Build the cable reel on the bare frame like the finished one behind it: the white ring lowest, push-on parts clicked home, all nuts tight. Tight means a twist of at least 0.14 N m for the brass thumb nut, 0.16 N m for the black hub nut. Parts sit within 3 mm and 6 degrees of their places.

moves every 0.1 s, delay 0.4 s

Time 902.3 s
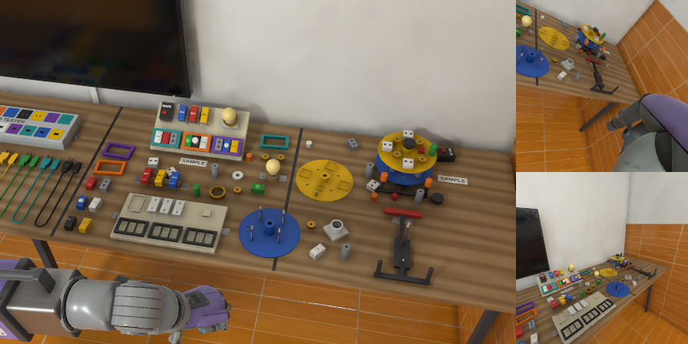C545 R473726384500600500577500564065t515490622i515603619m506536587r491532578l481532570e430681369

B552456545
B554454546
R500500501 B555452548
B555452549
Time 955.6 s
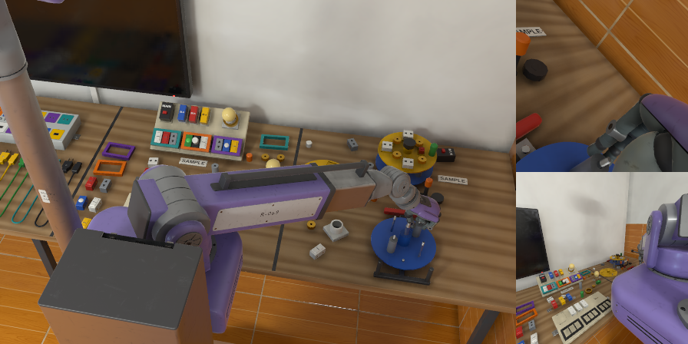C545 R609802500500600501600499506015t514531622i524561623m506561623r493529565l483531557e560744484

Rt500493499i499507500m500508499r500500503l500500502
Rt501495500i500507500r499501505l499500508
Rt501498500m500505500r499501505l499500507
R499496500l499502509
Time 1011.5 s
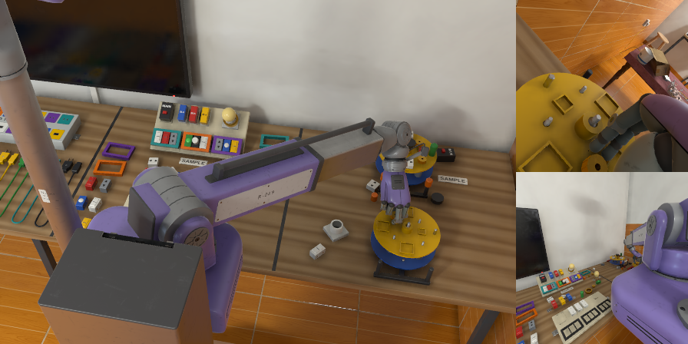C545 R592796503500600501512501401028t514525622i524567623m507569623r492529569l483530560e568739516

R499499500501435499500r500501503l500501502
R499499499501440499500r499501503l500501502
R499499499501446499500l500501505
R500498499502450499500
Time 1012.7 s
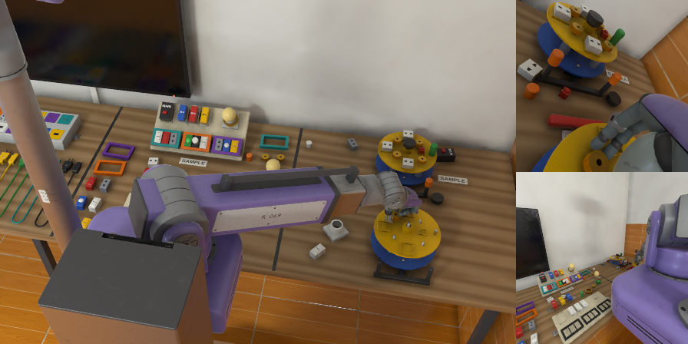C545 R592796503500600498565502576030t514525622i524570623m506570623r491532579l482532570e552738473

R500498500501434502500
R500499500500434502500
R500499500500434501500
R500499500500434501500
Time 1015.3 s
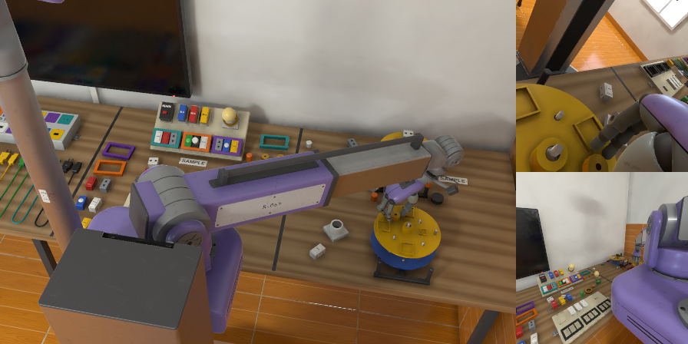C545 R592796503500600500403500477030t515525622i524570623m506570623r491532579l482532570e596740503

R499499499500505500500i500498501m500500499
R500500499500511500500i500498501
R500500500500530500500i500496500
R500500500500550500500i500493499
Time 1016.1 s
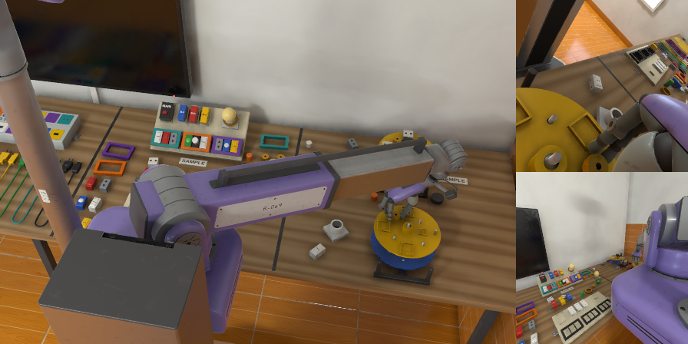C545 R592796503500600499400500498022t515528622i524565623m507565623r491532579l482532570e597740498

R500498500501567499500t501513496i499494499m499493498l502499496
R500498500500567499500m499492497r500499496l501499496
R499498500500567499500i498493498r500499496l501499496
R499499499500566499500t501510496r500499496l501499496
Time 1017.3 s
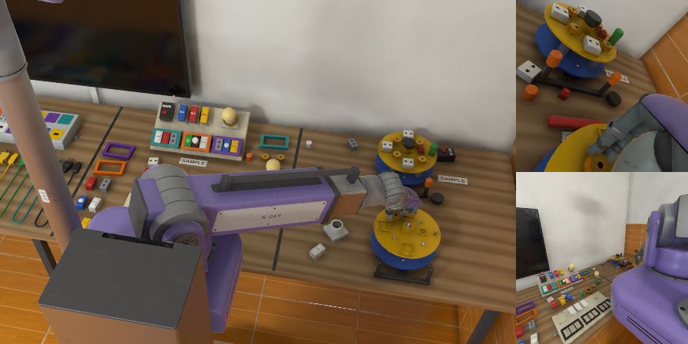C545 R592796503498600500579501562016t516532621i523562623m506564622r492529569l484530559e551738474

R500499499499562499500r500500497
R500499499499565499500
R500499499499567500500
R500499499500566500500
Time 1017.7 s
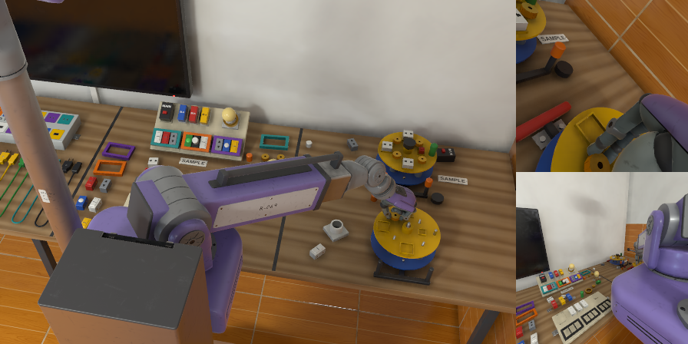C545 R592796503499600501600501501016t515531621i524561622m506564622r492529566l484530557e544738487

R499499499500566501500
R499499499499567501500
R499499499499567501500
R499499500499567501500
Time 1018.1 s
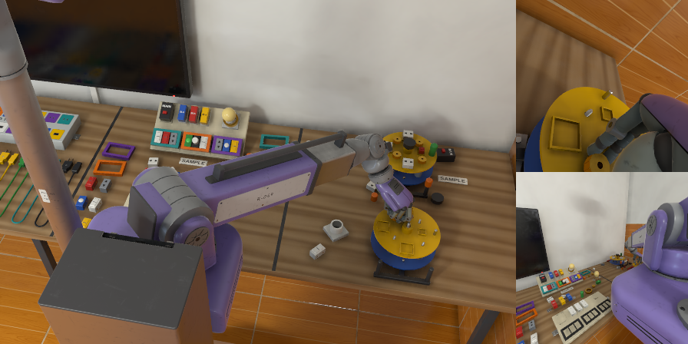C545 R592796503500600501576500435016t515531622i524561622m506564622r492528565l484530556e551739506

R499498499500566501500
R499498500500555501500
R499498500500532501500
hold
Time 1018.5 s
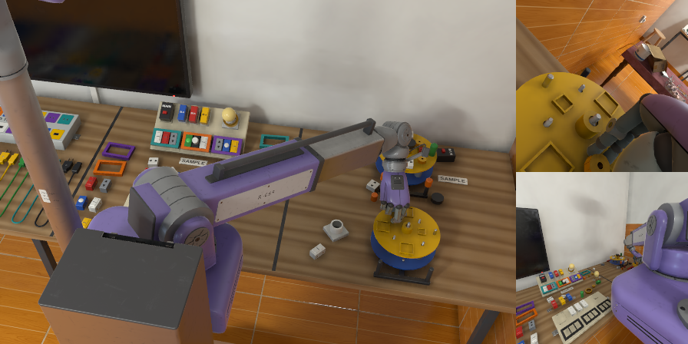C545 R592796503501600501488501401016t515531622i524560622m506564622r492528565l484530556e571740517

hold
Rm501494498
Rt500509497i499495499m501495499
Rt500503499i499498499m500498499r500500499
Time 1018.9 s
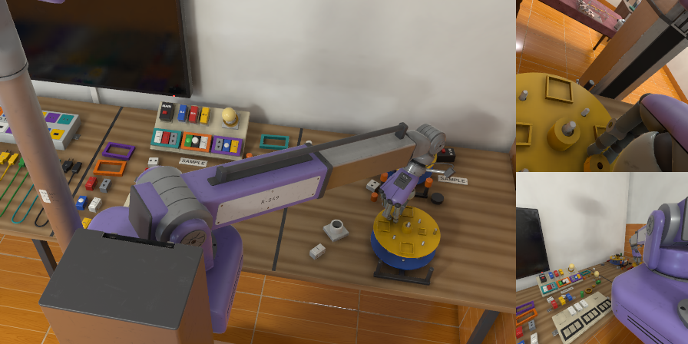C545 R592796503500600500426500432016t515531622i524561622m506564622r492528565l484530556e589740513

R499498500500497500500t500499500i499500500m499500500r500500499
R499499500500495500500i500501500r499500500
R499499500500493499500t500499500m500501500r499500500
R499499499500491499500t500499500i500500499r500500499
R499499499500486499500t500497500i500502500m500503500r500500499
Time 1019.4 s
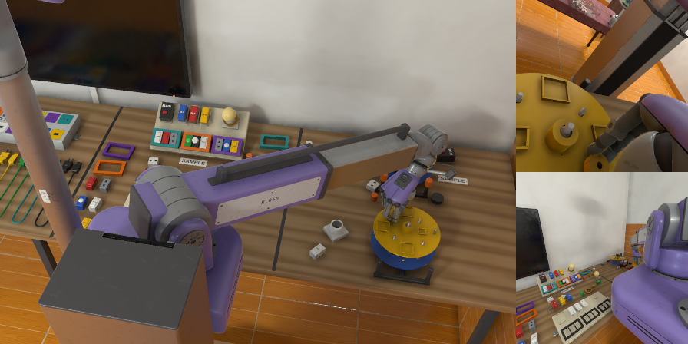C545 R592796503500600500425500434018t515530622i524561623m506565623r492528565l484530556e589740512

R499500499500469500500t500496500i500504500m500504500
R499500500500450500500m500503500r500500501l500500501
R499499500500438500500i500504500r500500503l499500505
R499499500500434499500
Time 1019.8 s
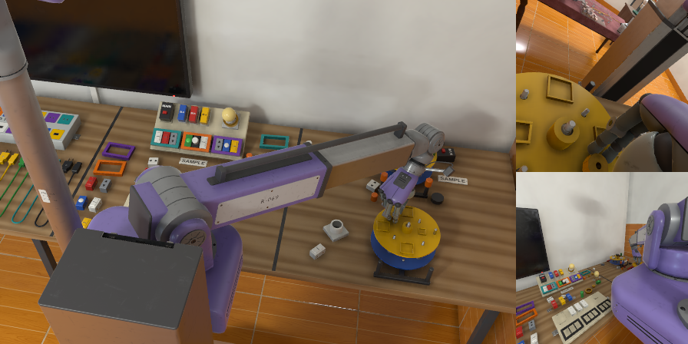C545 R592796503500600500432500427021t515529622i524563622m506566623r492528565l484530556e587740514

R500499500500434499500r500500503
R499498500500434499500m500501500r500500503l500500502
R499498499500433499500i499501500r500501503l500501508
R499499499500433499500r499503507l500501508
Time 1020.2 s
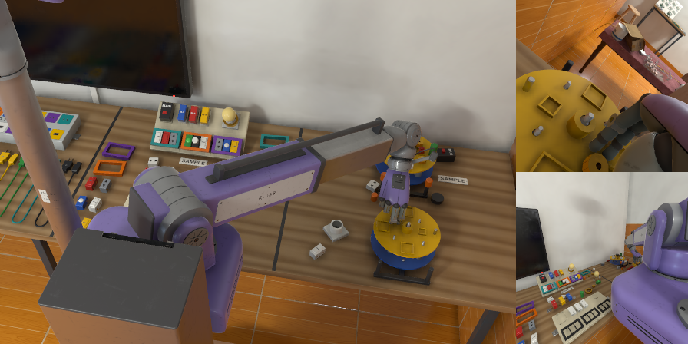C545 R592796503499600500479500402027t515525622i524567623m506569623r492528567l483530557e574740517

R499499499501433499500r499501504l500500505
R499499500501434499500m501502501r499501503l500501502
R500499499501439499500r500501502l500501502
R500498499501445498500i500501500
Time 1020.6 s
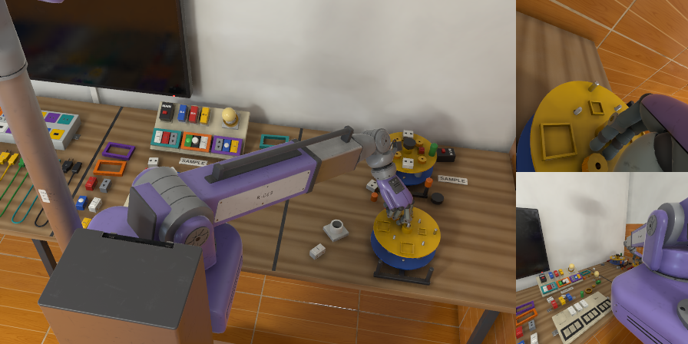C545 R592796503499600500568501427029t515525622i524569623m506569622r492529572l482531565e554739509

R501498500502449498500l500501502
R500498500501451499500l500501502
R501499499501451499500
R501499499501449500500
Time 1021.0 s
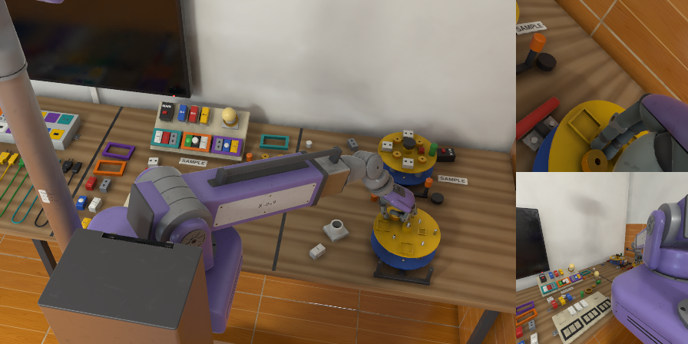C545 R592796503498600499600502501030t515525622i522569623m506570623r491531577l482531569e544738490

R501499500501444500500
R500499501501438501500
R500499501501435501500
R500499500501434501500
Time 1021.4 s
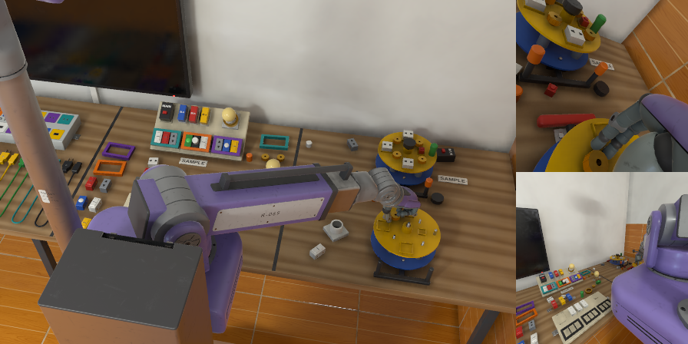C545 R592796503499600499584501555030t515525622i523570623m507570623r492531578l482532570e549738476

R500499500501433501500
R500499500501433501500
R500499500500433502500
R500499500499434502500
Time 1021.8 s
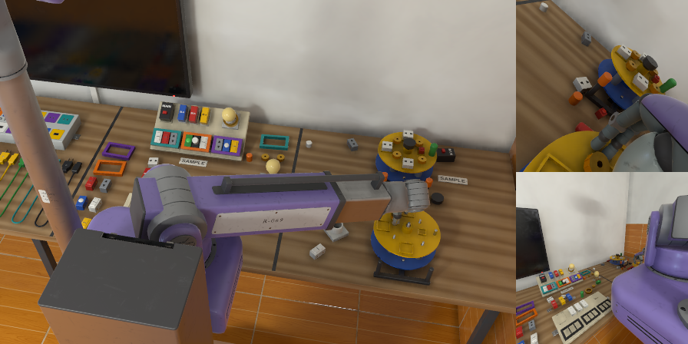C545 R592796503501600499511501599030t515525622i523570623m507570623r492531578l481532570e566739469

R500499500499434501500
R500499500499434501500
R500499500499434501500
R500498500498445501500
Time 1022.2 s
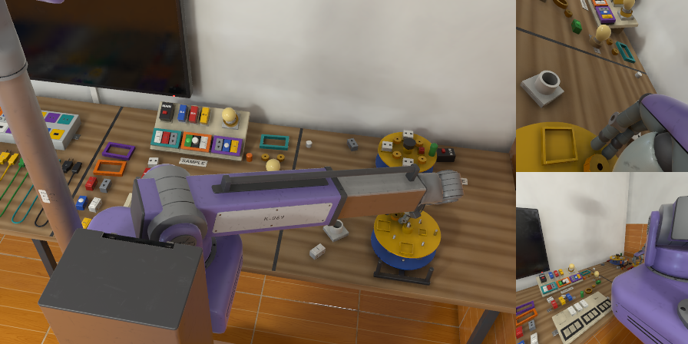C545 R592796503501600500431501572029t515526622i523570623m507570623r492531578l481532570e588740476

R499498500498467501500
hold
hold
hold
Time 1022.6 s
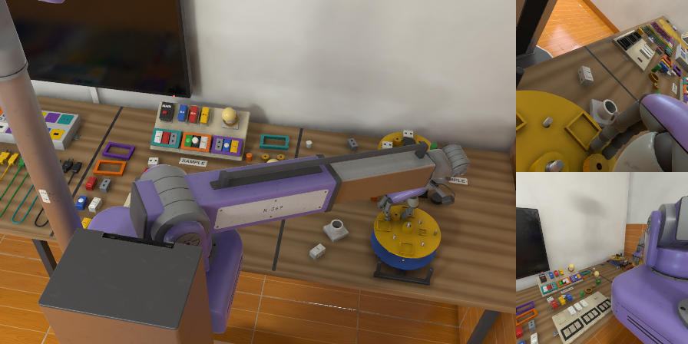C545 R592796503501600502400501495030t515525622i523570623m507570623r492531578l481532570e597740495

R500500500500502500500t500503500m500496500
R500500500500503500500t500504500i500498500m500494500
R499499499500503500500t500504500
R499499499500503500500t500504500i500498500m500494499
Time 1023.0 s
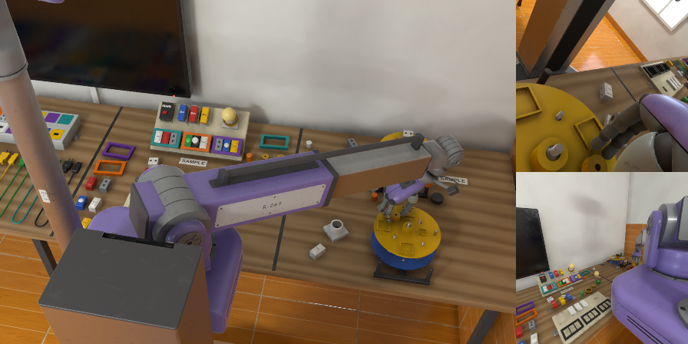C545 R592796503500600500403500476030t515525622i523570623m507570623r492531578l481532570e596740503

R499499500500503500500t500499500i500497500m500494500
R500499500500503500500m500499500
R500499500500505499500
R500499499500511499500i500497500
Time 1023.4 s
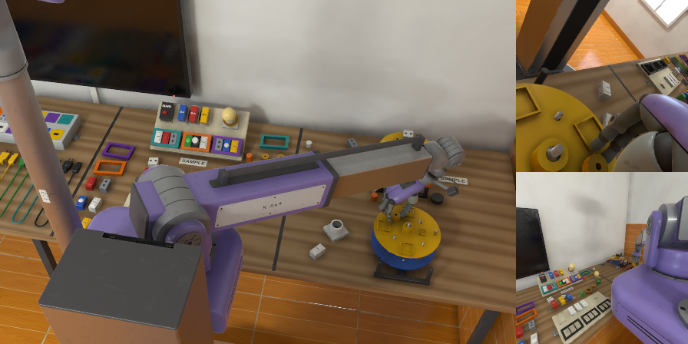C545 R592796503500600500402500479023t515528622i523569623m507564623r492531578l481532570e596740502

R499500499500530500500
R499500499500550500500i500497500
R499499500500563500500i500497500
R499498499501566500500i500497500
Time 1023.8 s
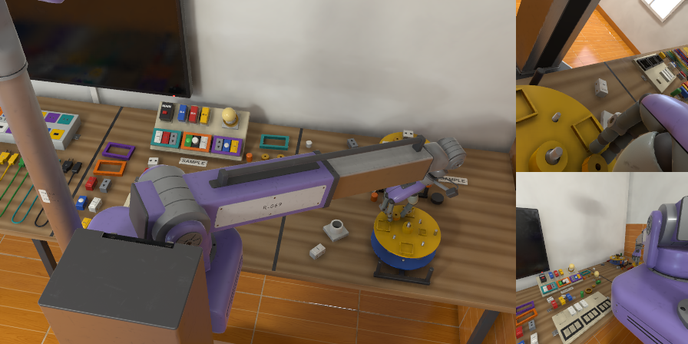C545 R592796503500600500401500485023t515527622i523566623m507564623r492531578l481532570e597740501

R499499499501566500500i500497499
R500499499501567500500i500496499
R500499500501568500500t500502500i500501500m500497499
R500499500501567499500t501508498i499498500m499494498r500499498l501500499
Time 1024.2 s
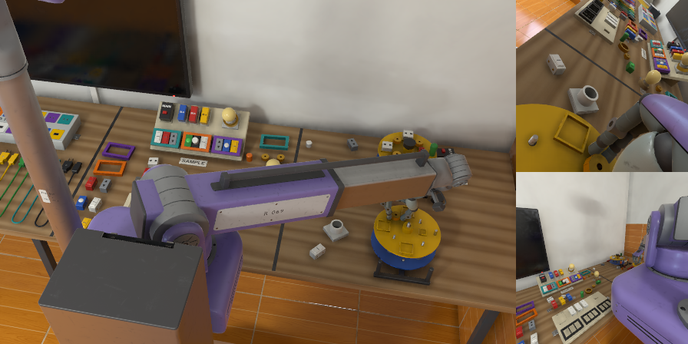C545 R592796503500600499412501547021t515527622i523563623m507564623r492531578l481532570e596740488

R500499500500567499500t501513497i499495499m499491497r500499496l502499496
R500499499500566499500t501513496i499493498
R500498499500562498500t501510497m500491497r500499496l502499496
R500498499500559498500i499493499r500499496l502499496
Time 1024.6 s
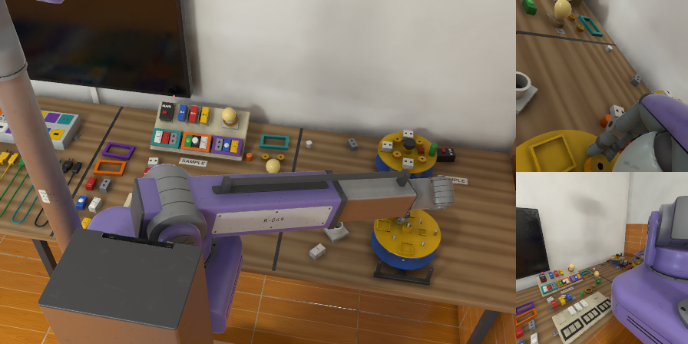C545 R592796503499600499479501598021t515528622i524562623m507565624r492531578l481532570e581739472

R500499499500555498500r500499496l501499496
R500499499500551498500m499490496r500499496l501499496
R500499499500548499500m499491496r500499496l501500496
R500499499500550499500r500499496
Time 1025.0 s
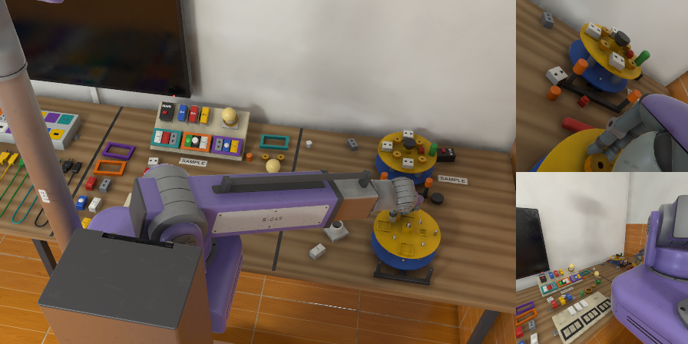C545 R592796503498600499551502586016t515532621i524562622m506564623r492530574l483531566e559738470

R500499499499553499500r500499496l500500498
R500499499499557499500r500499496l500500498
R500499499499562500500
R500499499499566500500
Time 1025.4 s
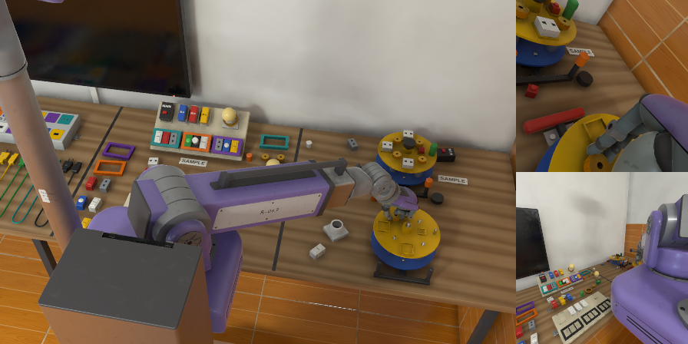C545 R592796503499600500594501535016t516531621i524561623m507564623r492529570l484530561e546738479

R500499499499566500500t499511496m500493497r500500497l500501499
R499499499499566500500
R499499500499566500500
R499499500499567501500
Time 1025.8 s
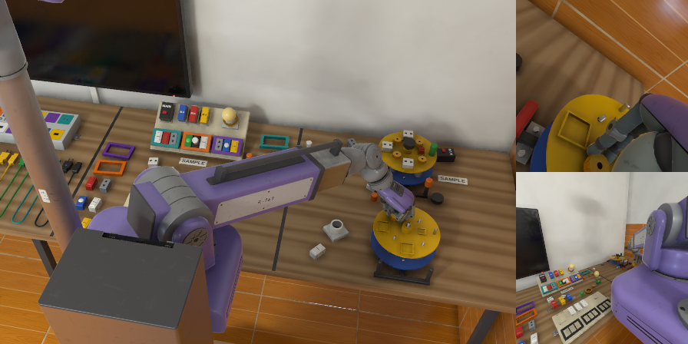C545 R592796503499600501588501453016t516531622i524560622m506563623r492528566l483530557e545738496

R499499500500566501500
R499498499500566501500
R499498499500566501500t502510497m499492497r499501498
R499498500500555501500
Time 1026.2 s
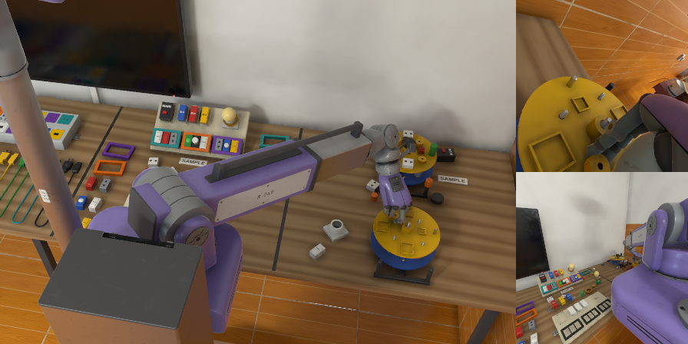C545 R592796503501600501520501402016t514531621i524560622m507564623r492528564l483531556e560739513

R499498500500533501500
hold
hold
hold
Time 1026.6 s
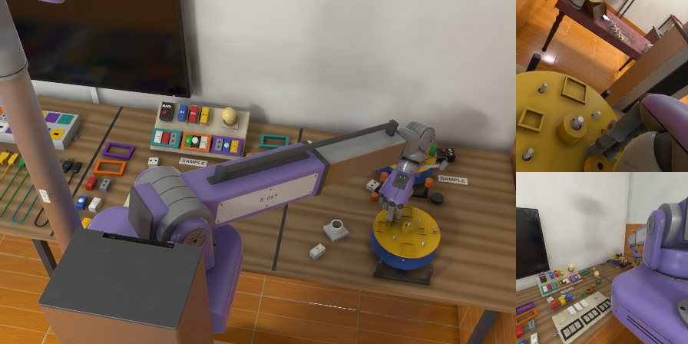C545 R592796503501600500447501415016t514531621i524560622m507564623r492528564l483531556e582740515

R498498500500498500500t501506498i499497499m500496498r500500499
R498498500500496500500t500501500i500499500m500499500r500500499
R499498500500495500500t500499500i500501500m500501500r499500500
R499498500500494500500r499500500
R499499500500491500500t499500500i500501500m500502500r500500499
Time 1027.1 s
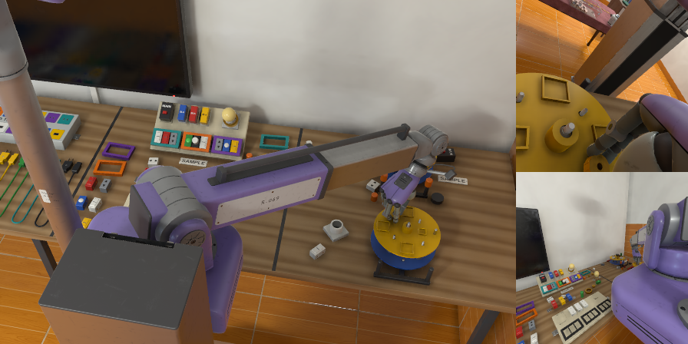C545 R592796503500600500425500434016t515530621i524560622m506563623r492529563l483531556e589740512

R499499500500485499500t499499500i500501500r500500499
R499500499501468499500t499496500i500504501m500505500
R499500499500451500500t500494500i499509500m500505500r500500504l500501504
R499499499500440500500i499508500r500501509l500500507
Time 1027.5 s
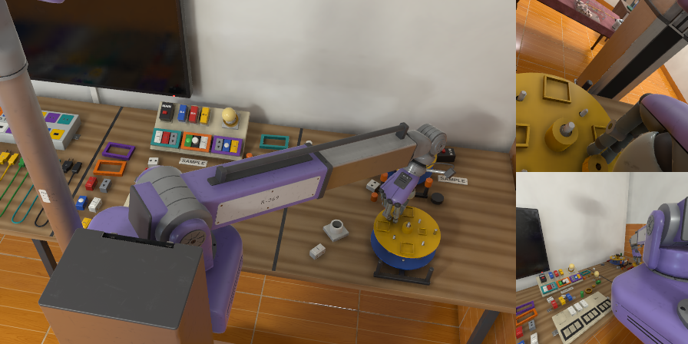C545 R592796503500600500428500431019t515529622i525561623m506564623r492528564l483531556e588740513

R499499500500438499500t501499500i499505500l500500510
R500499500500437499500t500502500i500501499m500502500l500499508
R500499500500437499500m500501500r500501503l500501507
R500499500500437499500r500501503l500501505
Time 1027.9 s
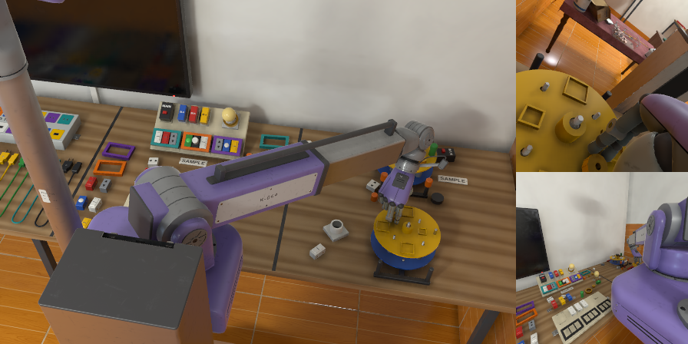C545 R592796503500600501459501409027t514525622i524566623m506568623r492528565l483531557e579740516

R499499499500437499500m500499500r500501503l500502504
R499498499500437499500r499501502l500501502
R499499499501438499500l500501502
R499499500501440499500m500502500
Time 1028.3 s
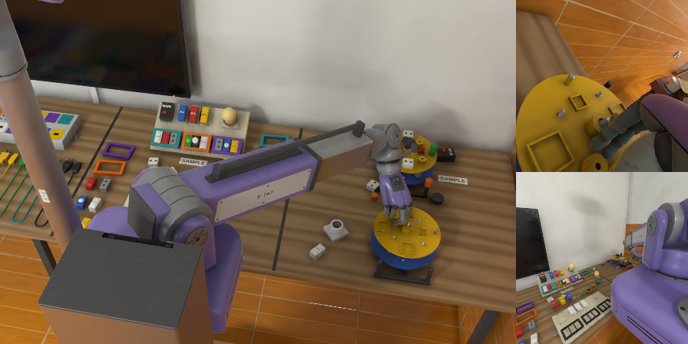C545 R592796503499600501538501408031t515524622i524570623m506571623r492530574l482531567e559739513

R499499500501444499500m500501500
R500499500502447499500
R501499499502450499500
R501499498501451499500
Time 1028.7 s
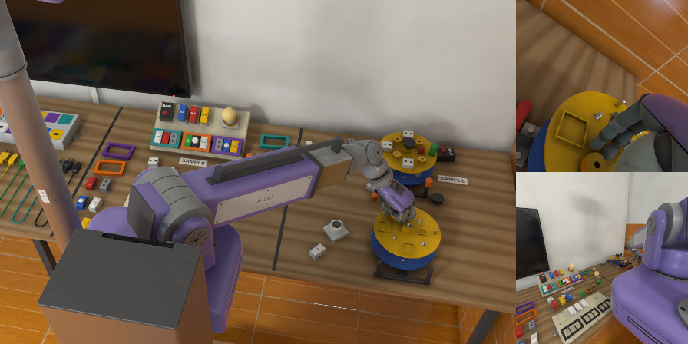C545 R592796503498600499594501465030t515525622i524570623m506569623r491531578l482532570e546738496

R501498499501450499500
R501499500501447500500
R501499500502443500500
R501499500501439500500
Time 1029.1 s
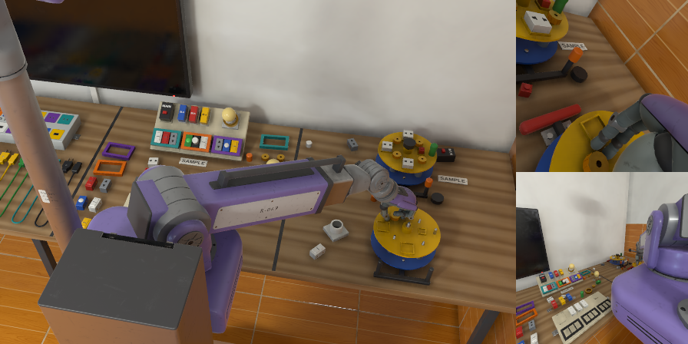C545 R592796503498600499596502527031t515525622i524571623m506570623r491531578l481532570e546738480

R501499500501438501500
R500499500501438501500
R500499500501438501500
R500499500501439501500
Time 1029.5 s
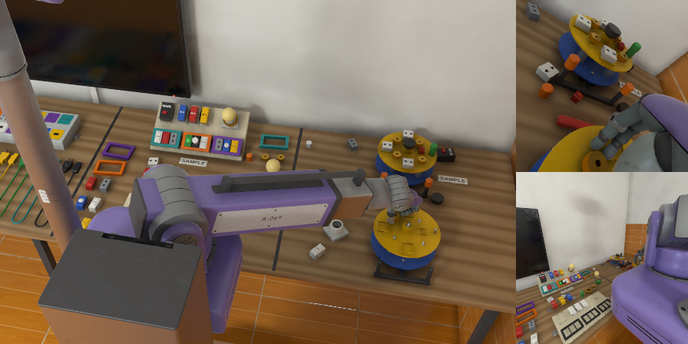C545 R592796503500600498559502581030t515525622i524570623m506570623r491531578l481532570e558738470

R500499500500455502500
R500499500500477502500
hold
hold
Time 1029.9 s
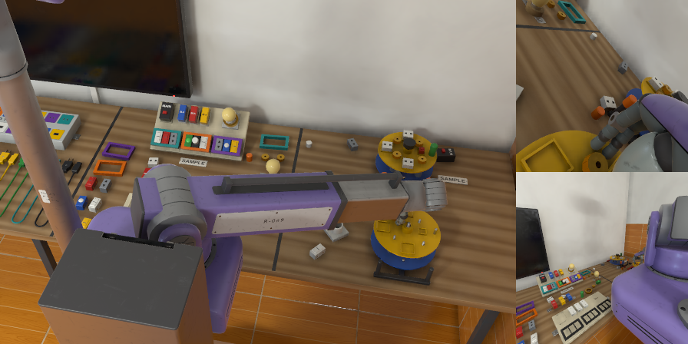C545 R592796503501600500473501596030t515525622i524570623m506570623r491531578l481532570e579739471

R500499500499502500500t500500501i500501500m500499500
R500499500499503500500t500504500i500498500m500496500
R499499500500503500500t500505500i500497500m500495500
R499499499500503500500t500506500m500495500
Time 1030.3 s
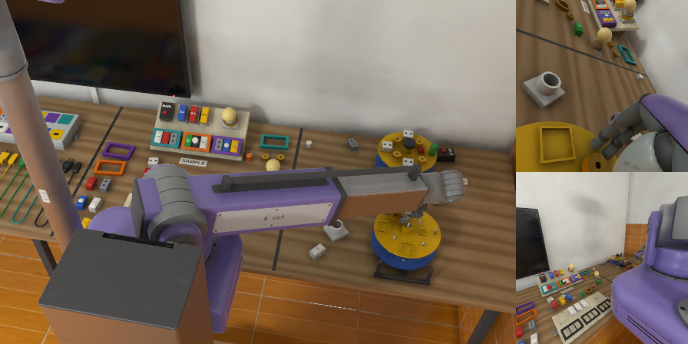C545 R592796503500600500437500578029t515526622i524570623m506570623r491531578l481532570e589740477

R499499499500503500500t500505500i500497500m500495500
R500499500500503500500t500499500i500497500m500499500
R500500500500505500500i500497500m500500499
R500500500500511500500t500499499i500497500m500500499
